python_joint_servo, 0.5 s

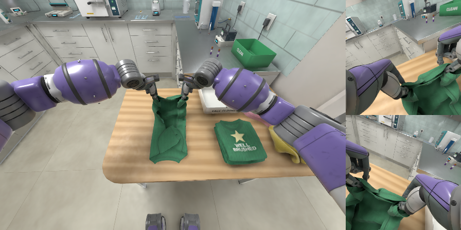R joints 84 31 -63 93 44 -69 58, 595 -51 909, -6 24 -97, 100 4 -5, 0, tips 16 39 123, 17 55 124, 7 45 63, -10 43 56. L joints 102 39 -89 96 51 -58 74, 590 83 910, -4 -24 -97, -100 -4 5, 0, tips 16 -38 123, 16 -54 124, 6 -45 63, -10 -43 56. Torso joints 435. Base. Head 0 52. Camera 160 0 1311, 62 0 -78, 0 -100 0
right.servo_j([1.472, 0.539, -1.105, 1.619, 0.769, -1.202, 1.017])
right.gripper.move(0.000)
right.move_thumb(0.016, 0.039, 0.123)
right.move_index(0.017, 0.055, 0.124)
right.move_middle(0.007, 0.045, 0.063)
right.move_ring(-0.010, 0.043, 0.056)
left.servo_j([1.777, 0.684, -1.550, 1.683, 0.896, -1.011, 1.296])
left.gripper.move(0.000)
left.move_thumb(0.016, -0.038, 0.123)
left.move_index(0.016, -0.054, 0.124)
left.move_middle(0.006, -0.045, 0.063)
left.move_ring(-0.010, -0.043, 0.056)
torso.move(0.435)
base.move(0.000, 0.000, 0.000)
head.move(-0.002, 0.902)

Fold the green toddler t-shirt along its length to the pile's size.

right.servo_j([1.531, 0.370, -1.105, 1.193, 0.937, -1.169, 0.783])
right.move_thumb(0.016, 0.044, 0.121)
right.move_index(0.017, 0.050, 0.122)
left.servo_j([1.770, 0.516, -1.559, 1.272, 1.191, -0.960, 0.992])
left.move_thumb(0.016, -0.046, 0.121)
left.move_index(0.017, -0.047, 0.121)
left.move_ring(-0.010, -0.042, 0.056)
